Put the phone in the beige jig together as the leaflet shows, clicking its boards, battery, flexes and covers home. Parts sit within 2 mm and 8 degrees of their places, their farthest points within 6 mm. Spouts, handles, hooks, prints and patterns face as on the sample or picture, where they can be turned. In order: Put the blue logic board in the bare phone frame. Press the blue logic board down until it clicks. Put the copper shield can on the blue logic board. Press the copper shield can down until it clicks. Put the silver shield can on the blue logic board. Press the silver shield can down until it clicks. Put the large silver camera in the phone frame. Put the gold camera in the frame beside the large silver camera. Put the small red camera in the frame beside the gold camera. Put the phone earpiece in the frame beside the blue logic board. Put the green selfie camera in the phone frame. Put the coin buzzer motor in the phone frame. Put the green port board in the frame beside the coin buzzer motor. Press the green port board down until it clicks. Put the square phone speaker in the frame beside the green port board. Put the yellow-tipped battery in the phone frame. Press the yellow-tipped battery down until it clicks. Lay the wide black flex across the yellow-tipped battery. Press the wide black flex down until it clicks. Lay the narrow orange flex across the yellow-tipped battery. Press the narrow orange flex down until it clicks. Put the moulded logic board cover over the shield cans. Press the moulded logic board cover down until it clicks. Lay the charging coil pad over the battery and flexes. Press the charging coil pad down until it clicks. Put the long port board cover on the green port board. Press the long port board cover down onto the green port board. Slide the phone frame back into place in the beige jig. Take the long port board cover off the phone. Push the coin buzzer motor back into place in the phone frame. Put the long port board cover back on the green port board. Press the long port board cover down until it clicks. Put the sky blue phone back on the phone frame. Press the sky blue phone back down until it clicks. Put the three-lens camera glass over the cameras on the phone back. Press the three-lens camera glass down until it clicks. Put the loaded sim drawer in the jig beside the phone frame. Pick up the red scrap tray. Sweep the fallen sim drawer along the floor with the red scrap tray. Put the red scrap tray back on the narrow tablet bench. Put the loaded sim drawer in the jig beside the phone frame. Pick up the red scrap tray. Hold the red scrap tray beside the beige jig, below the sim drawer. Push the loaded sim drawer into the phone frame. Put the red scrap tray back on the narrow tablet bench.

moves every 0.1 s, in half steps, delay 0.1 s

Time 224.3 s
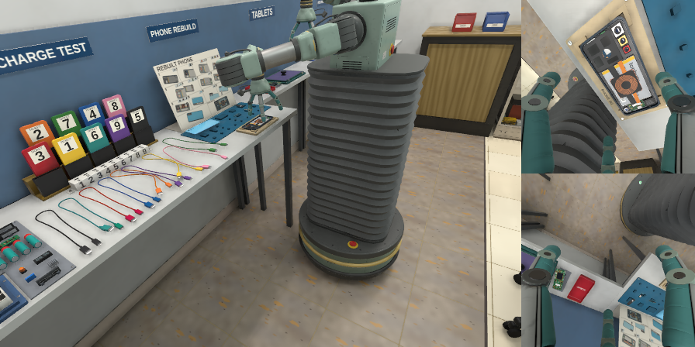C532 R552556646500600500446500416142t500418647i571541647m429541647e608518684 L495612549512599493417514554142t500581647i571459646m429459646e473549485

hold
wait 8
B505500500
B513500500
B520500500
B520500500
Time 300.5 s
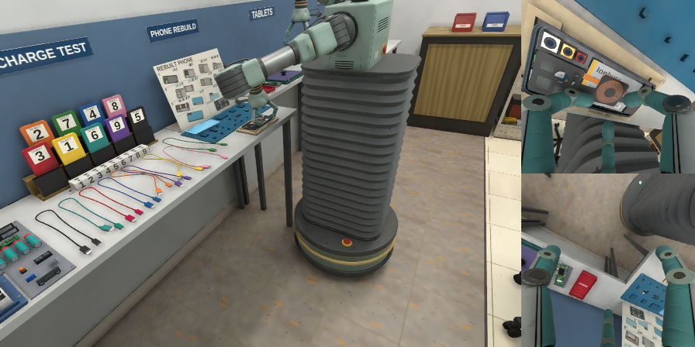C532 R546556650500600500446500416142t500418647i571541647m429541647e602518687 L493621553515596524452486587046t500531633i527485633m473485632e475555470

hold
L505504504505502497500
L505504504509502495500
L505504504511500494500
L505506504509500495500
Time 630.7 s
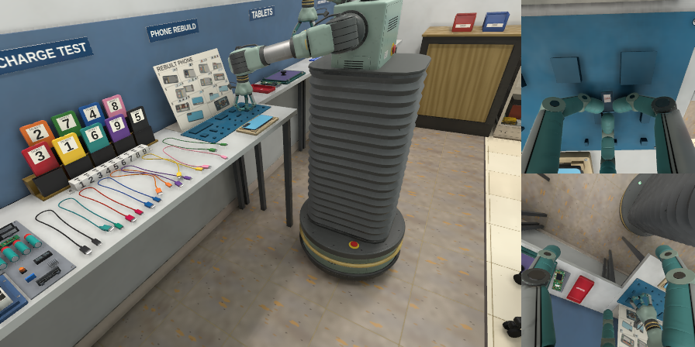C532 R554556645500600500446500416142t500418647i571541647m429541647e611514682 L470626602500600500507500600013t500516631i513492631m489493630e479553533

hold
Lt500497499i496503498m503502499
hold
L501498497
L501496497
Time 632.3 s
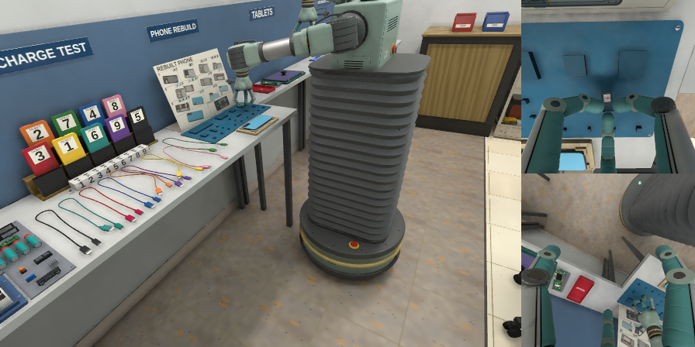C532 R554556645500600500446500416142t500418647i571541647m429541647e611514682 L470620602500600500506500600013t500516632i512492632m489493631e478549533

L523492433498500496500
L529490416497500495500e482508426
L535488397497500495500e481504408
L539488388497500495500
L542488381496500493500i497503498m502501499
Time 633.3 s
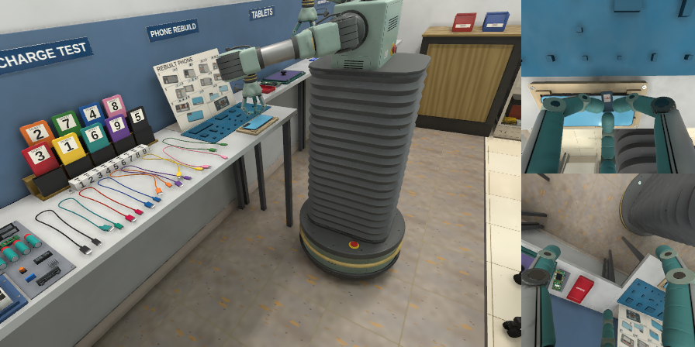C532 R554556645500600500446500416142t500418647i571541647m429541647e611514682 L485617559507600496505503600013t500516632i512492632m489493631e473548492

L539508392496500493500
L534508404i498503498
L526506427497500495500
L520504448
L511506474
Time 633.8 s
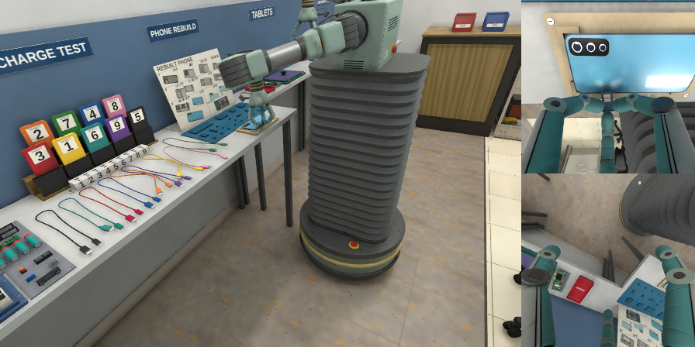C532 R554556645500600500446500416142t500418647i571541647m429541647e611514682 L493619537511599495505505600013t500516632i512492632m489493631e478548470

L505512488497500499500
L501512497
L500510500
L500506500
hold
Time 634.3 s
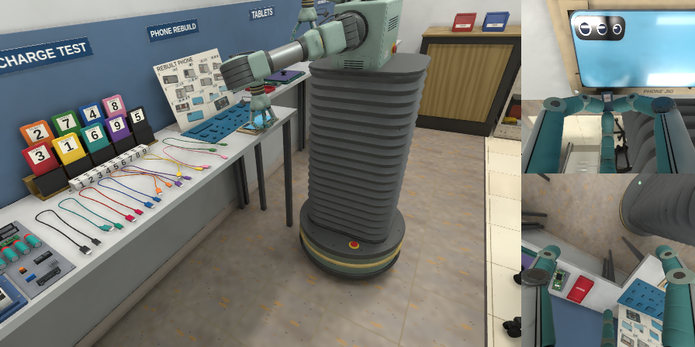C532 R554556645500600500446500416142t500418647i571541647m429541647e611514682 L494622532512599493505507600013t500516632i512492632m489493631e479549468

hold
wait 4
L498496501502500499500
L496496502504498498500
L495498503
hold
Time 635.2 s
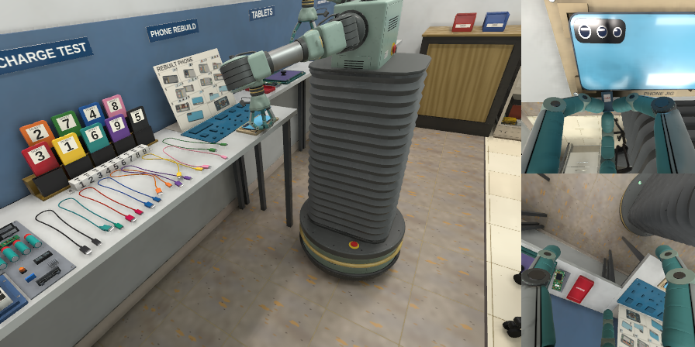C532 R554556645500600500446500416142t500418647i571541647m429541647e611514682 L494622532513599494505506600013t500516632i512492632m489493631e480549468

L499498503503500501500
hold
L500498500
hold
hold
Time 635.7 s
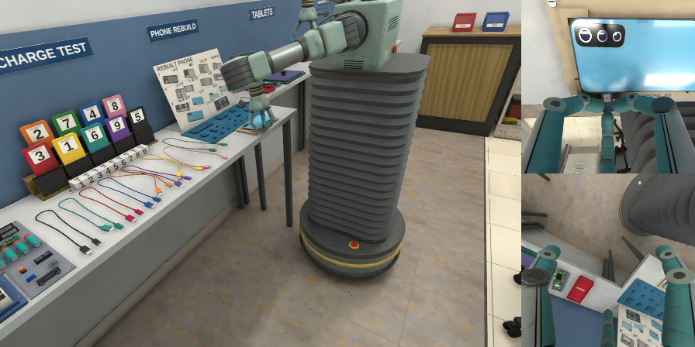C532 R554556645500600500446500416142t500418647i571541647m429541647e611514682 L493622533513599495505504600013t500516632i512492632m489493631e480549467

Lm501501498
hold
L502500499t500498499i497502499m502502499
hold
L500502500
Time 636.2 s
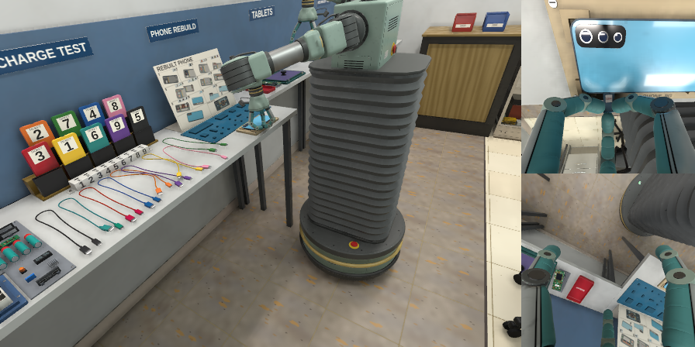C532 R554556645500600500446500416142t500418647i571541647m429541647e611514682 L493623533513599495504504600011t500514632i512493631m489493631e480549467

Li499501499m501500499
hold
L501500502
Lm502501499
L502502499i499501499m503502499
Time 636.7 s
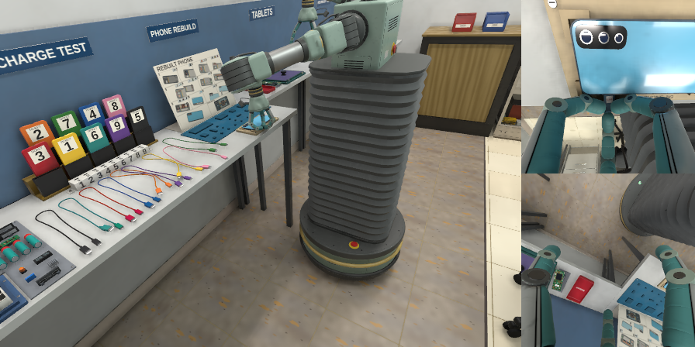C532 R554556645500600500446500416142t500418647i571541647m429541647e611514682 L493623533513599495504504600010t500513631i511493631m488493631e480549467

L500500500t500499500i498502499m504502498
Li497502499
L501498502m504503497
L501496502t500499500i497502498
L499496503
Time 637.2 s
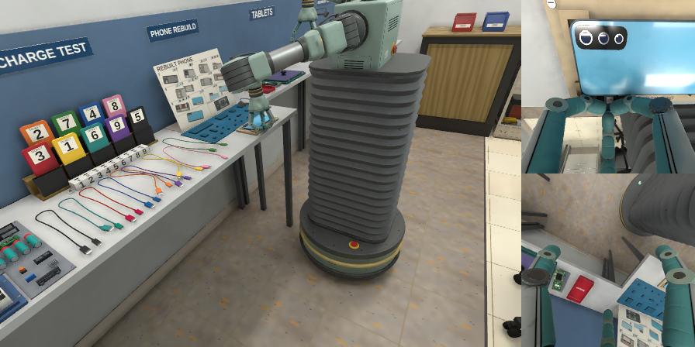C532 R554556645500600500446500416142t500418647i571541647m429541647e611514682 L493624533513599495504504600009t500512630i510494631m488493632e480550467

L499496503
Lm505502497
L498494501
hold
L497496504
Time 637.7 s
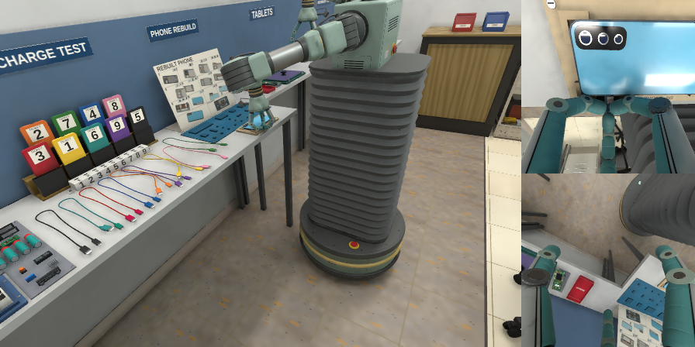C532 R554556645500600500446500416142t500418647i571541647m429541647e611514682 L493623533513599495504504600008t500511630i510494631m488494632e480550467

hold
hold
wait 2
L497496504
L496496505
L494496506
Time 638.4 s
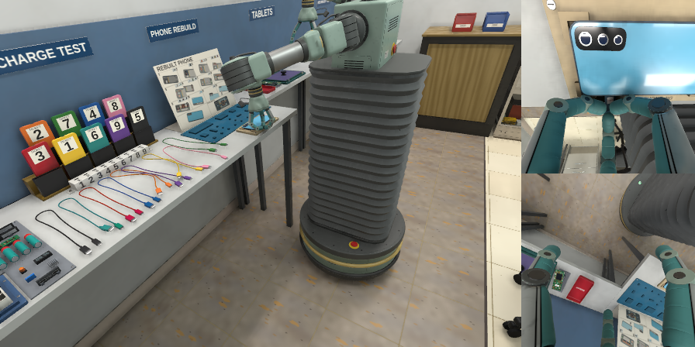C532 R554556645500600500446500416142t500418647i571541647m429541647e611514682 L493623533513599495504504600008t500511630i509494631m488493633e480550468

L494494506
L494494506
hold
hold
L498496501
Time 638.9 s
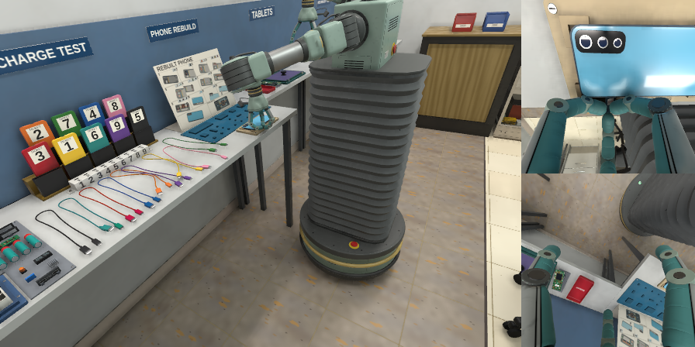C532 R554556645500600500446500416142t500418647i571541647m429541647e611514682 L492623533513599495504504600009t500511630i509494631m486492634e479549468

L500496500
hold
hold
L502498499
hold
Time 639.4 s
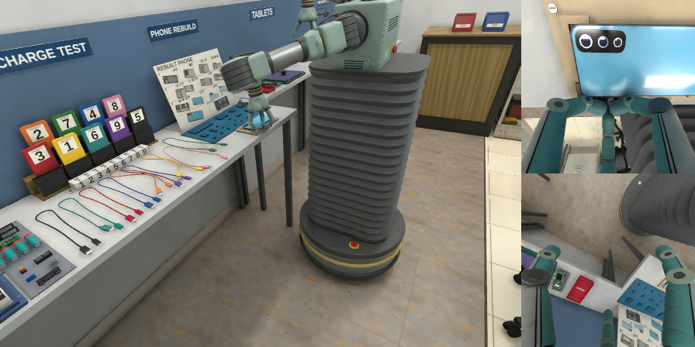C532 R554556645500600500446500416142t500418647i571541647m429541647e611514682 L492623533513599495504504600009t500511630i509494631m486492634e480549468

hold
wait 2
L500496500502500504500
L500496500503500505500t500501501i501500500m504502497
L501496502503500505500t500503502i503499502m501500499
Lt500504502i504498502m500499499
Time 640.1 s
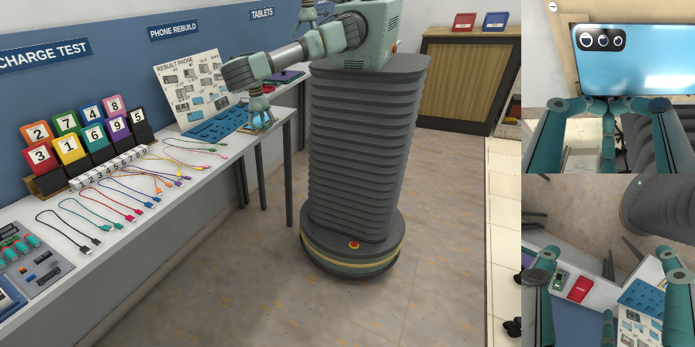C532 R554556645500600500446500416142t500418647i571541647m429541647e611514682 L492623533512599496504503600009t500511630i509495631m487493633e480549467

hold
hold
hold
Lt500503500i503498500m499499499
Li504498500
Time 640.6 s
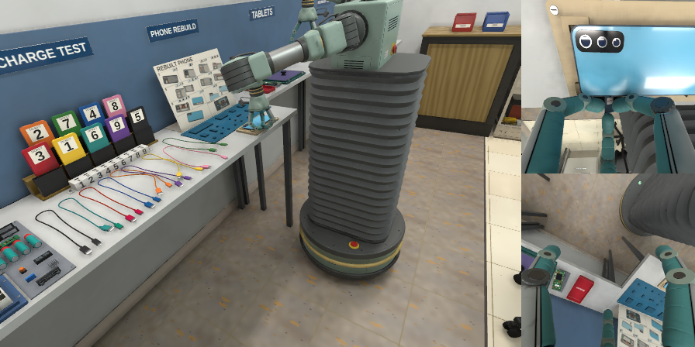C532 R554556645500600500446500416142t500418647i571541647m429541647e611514682 L492623534510599497504503600015t500515632i513493632m486492633e480549467

Li503499500m498499499
Lm499500500
hold
hold
L501496497
hold
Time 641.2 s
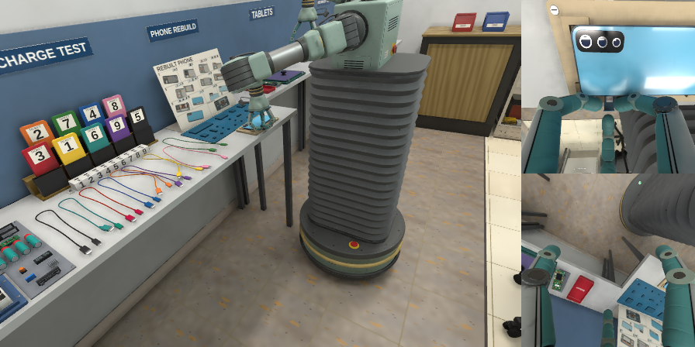C532 R554556645500600500446500416142t500418647i571541647m429541647e611514682 L492623534510599497504503600020t500518632i516491632m484491632e480549467

hold
hold
L506498499501500506500t500502500i502498500m498499500
L508500498504500511500
L510500497504500516500
L510500497504500516500
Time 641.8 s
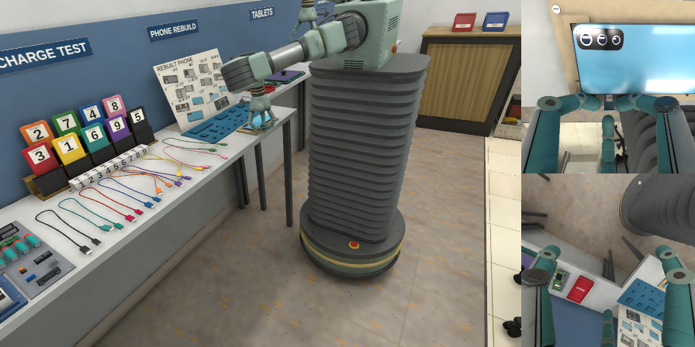C532 R554556645500600500446500416142t500418647i571541647m429541647e611514682 L493623533507600498504502600023t500519632i517490632m483491632e480549466

hold
hold
hold
L503498501
L503500501
Li499500500
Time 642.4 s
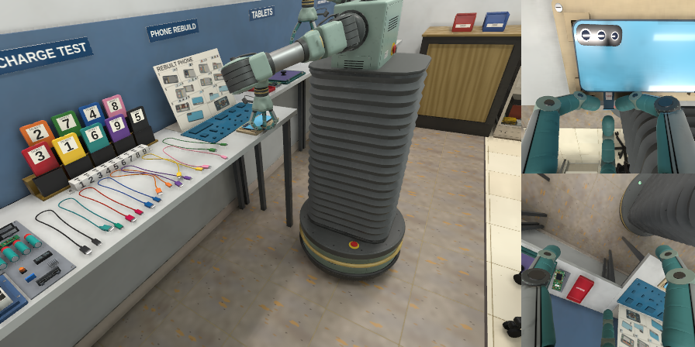C532 R554556645500600500446500416142t500418647i571541647m429541647e611514682 L493623533500600499504501600024t500520632i518490632m482490632e480550466

L503502501
hold
hold
L502500499
hold
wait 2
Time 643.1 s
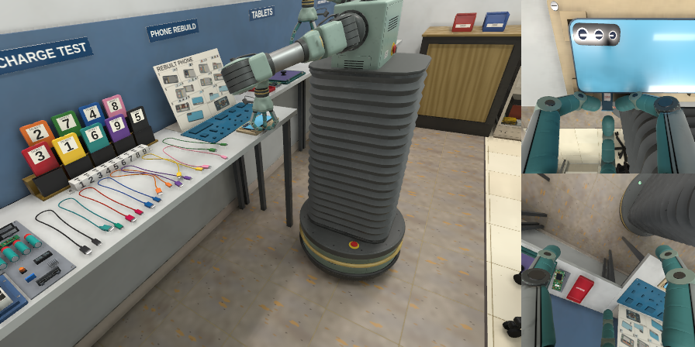C532 R554556645500600500446500416142t500418647i571541647m429541647e611514682 L494624534500600499504501600024t500520632i517490632m482490632e480550466

L503498496501500502500t500501501
L504498495502500504500
L506498494503500505500
L507498496503500505500
hold
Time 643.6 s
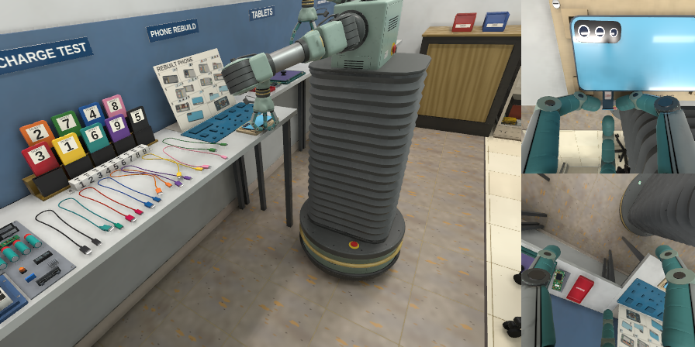C532 R554556645500600500446500416142t500418647i571541647m429541647e611514682 L494624533498600501504499600024t500520633i517490632m482490632e481551465

hold
hold
L502500499
hold
L502500499
hold
Lt500499499
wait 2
Lt500495500i496503500m504502500
hold
Li496503500
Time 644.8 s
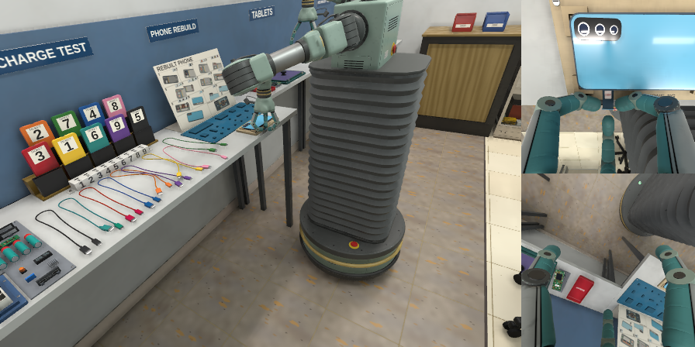C532 R554556645500600500446500416142t500418647i571541647m429541647e611514682 L494625533497600501504499600023t500519632i517490632m483490632e481551465

Lt500501500i500500501m504502500
Lt500500499i498501499m502501499
Lt500498498i496503497m503502497
Lt500496498i495503496m503502497
Li496503497
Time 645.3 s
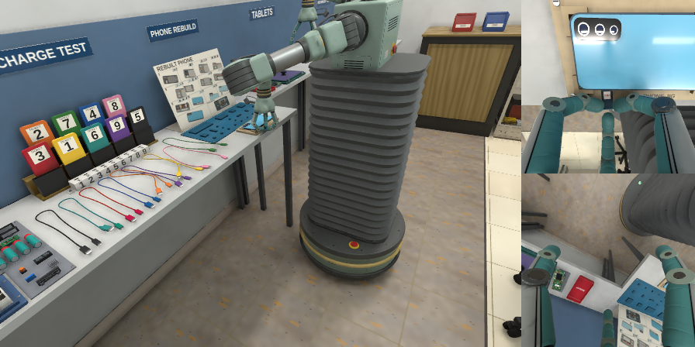C532 R554556645500600500446500416142t500418647i571541647m429541647e611514682 L494624533497600501504499600014t500516632i513492632m488493632e481551465

hold
hold
hold
Li496504498
hold
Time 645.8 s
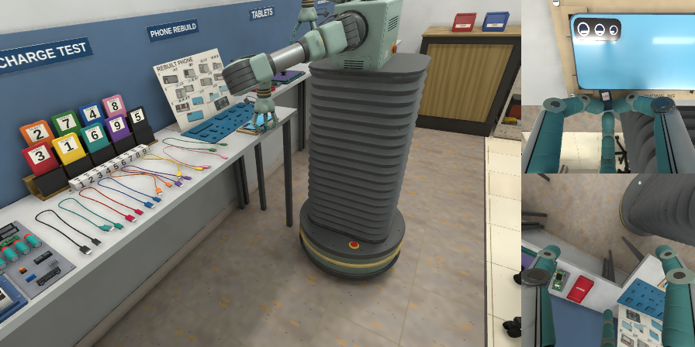C532 R554556645500600500446500416142t500418647i571541647m429541647e611514682 L494624533497600501504499600011t500515632i511491632m490495629e481551465

hold
hold
L501494497
L501486497
L502478499
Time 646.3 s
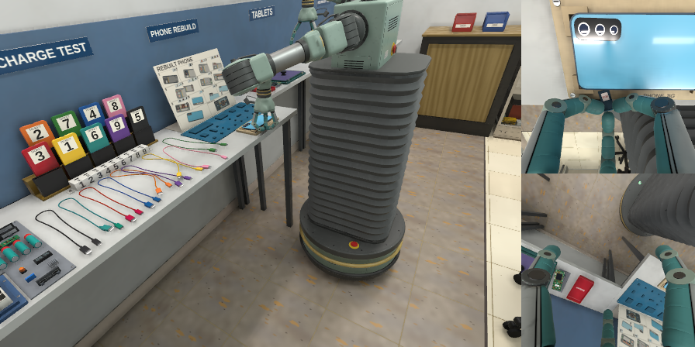C532 R554556645500600500446500416142t500418647i571541647m429541647e611514682 L494624533497600501504499600011t500515632i510491632m490495629e481551465

L499468510
L495464523500502500500
L486472549500504500500
L478486569499506498500
L474494581499508498500
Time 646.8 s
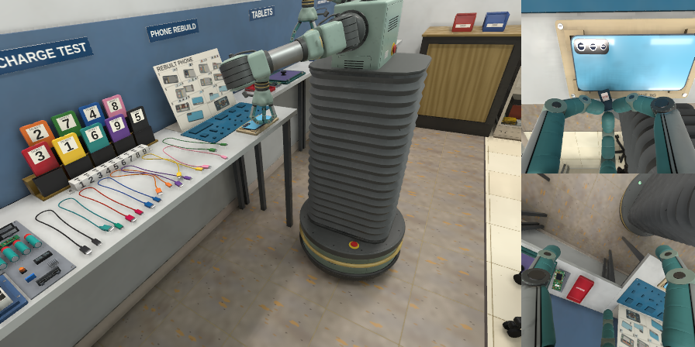C532 R554556645500600500446500416142t500418647i571541647m429541647e611514682 L492618538497600501506499600010t500515632i510491632m490495629e479548468

L473496583499508498500
L473496583500508500500
L474496582500506500500
L474498582500506500500
L474496582500508500500
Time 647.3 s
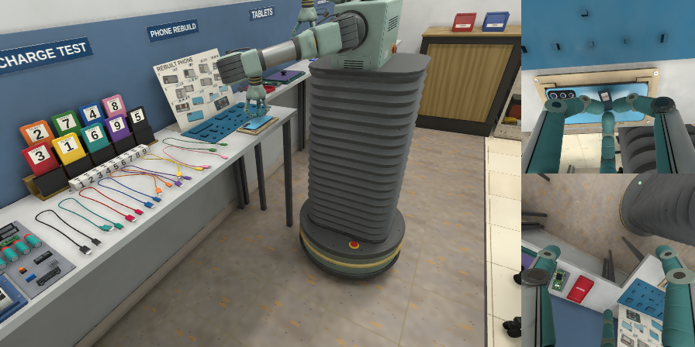C532 R554556645500600500446500416142t500418647i571541647m429541647e611514682 L486618558499600500512500599010t500515632i510491632m490495629e474549488

L473496583500508500500
L473496583500508500500
L473498583502506499500
L473498583502506499500
L473496583500506500500
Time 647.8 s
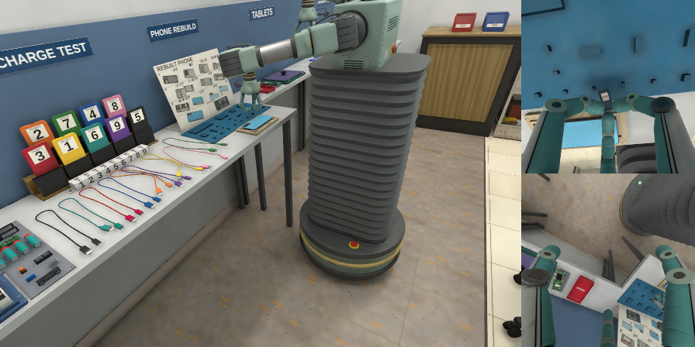C532 R554556645500600500446500416142t500418647i571541647m429541647e611514682 L479618578500600500518500598010t500515632i510491632m490495629e473548507

L475498580500508500500
L478506569500506500500
L483516553500506500500
L490522528
L496524509
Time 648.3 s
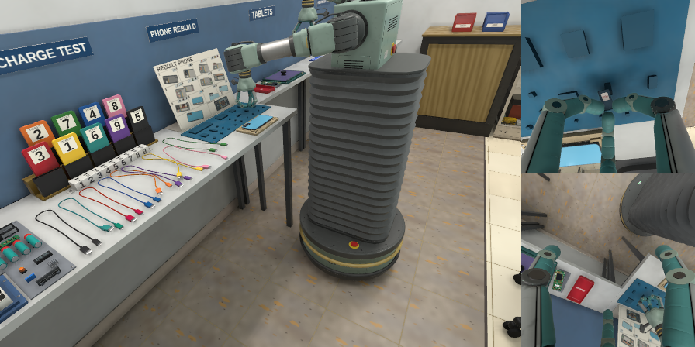C532 R554556645500600500446500416142t500418647i571541647m429541647e611514682 L474620595501600499523501597010t500515632i510491632m490495629e475548524

L499516498
hold
hold
hold
L501500497500504500500
L500502496500510500500
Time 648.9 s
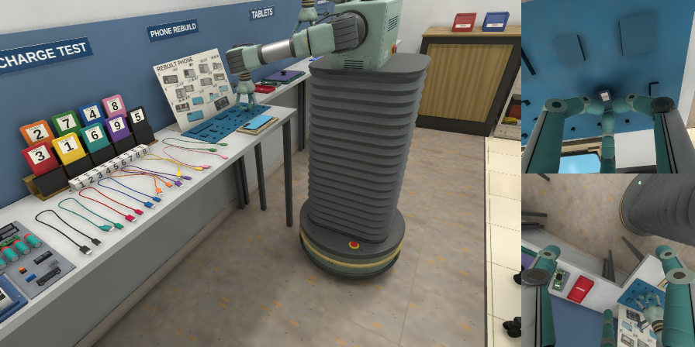C532 R554556645500600500446500416142t500418647i571541647m429541647e611514682 L473623595500600499523500597010t500515632i510491632m490495629e476550526

L500504496500512500500
L500504496501512502500
hold
L501500497502504499500
L501498497
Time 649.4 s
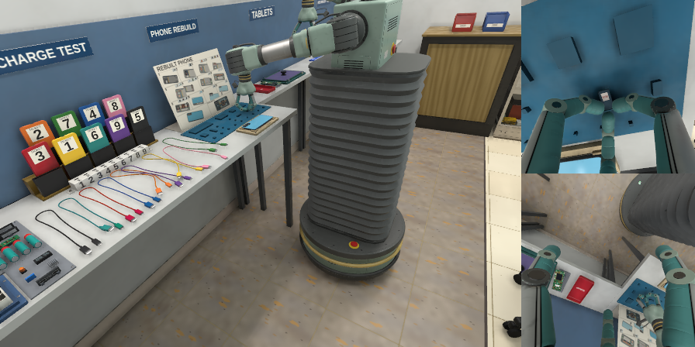C532 R554556645500600500446500416142t500418647i571541647m429541647e611514682 L473624595500600500530501595010t500515632i510491632m490495629e476551526

hold
hold
Lt500497499i499504498m500500501
Lt500501500i503502499m496498502
Lt500505501i507499501m492496503
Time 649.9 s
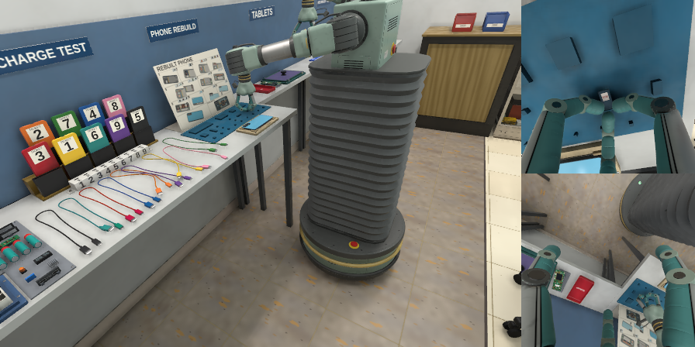C532 R554556645500600500446500416142t500418647i571541647m429541647e611514682 L473624595500600500531500595010t500515632i510491632m490495629e476551526

Lt500506501i508498501m492495503
Lt500505500m494496502
hold
hold
hold
hold
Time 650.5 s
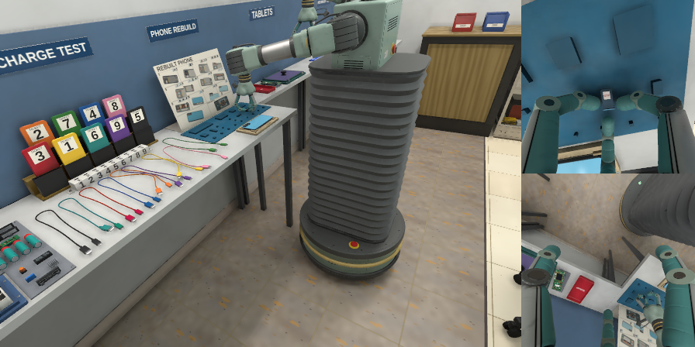C532 R554556645500600500446500416142t500418647i571541647m429541647e611514682 L473624595500600500531500595027t500522632i519489633m482489633e476551526

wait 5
L501498497499496503500
L499498498499490503500
L500498500499486503500
L498498501498484501500
L498498501498486501500
L497498499498488501500
